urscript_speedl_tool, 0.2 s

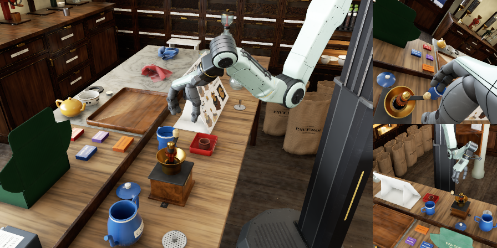R -5 496 890, -1 100 0, -72 -1 69, 60, tips 19 17 149, 31 96 150, 8 95 150, -13 49 79. Base. Camera 817, 0 52 86, 100 0 0

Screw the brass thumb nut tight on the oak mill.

speedl(in_tool([0.002, -0.001, 0.000, 0.00, 0.00, 0.00]), a=5)
rq_move(122)
set_thumb([0.000, 0.000, 0.000])
set_index([0.000, 0.000, 0.000])
set_middle([0.000, 0.000, 0.000])
set_ring([0.000, 0.000, 0.000])
set_base([0.000, 0.000, 0.00])
